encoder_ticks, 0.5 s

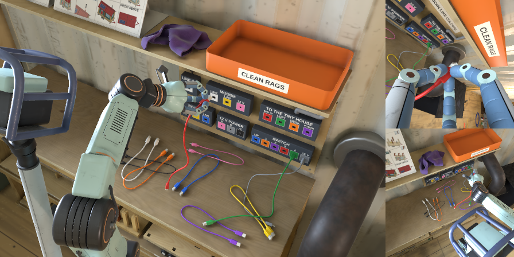R joints -24 -28 110 121 -59 -56, 402 -33 566, 77 -44 -46, -17 -84 52, 8, tips 0 -13 146, 8 5 144, -12 6 146. Torso joints 283. Base. Camera -358 -460 1298, 61 37 -70, 52 -86 0
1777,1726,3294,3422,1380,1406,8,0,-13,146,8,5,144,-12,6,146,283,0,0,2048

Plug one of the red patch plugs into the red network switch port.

1779,1726,3294,3423,1381,1404,0,-1,-4,142,-3,-1,137,2,-4,136,283,0,-3,2048
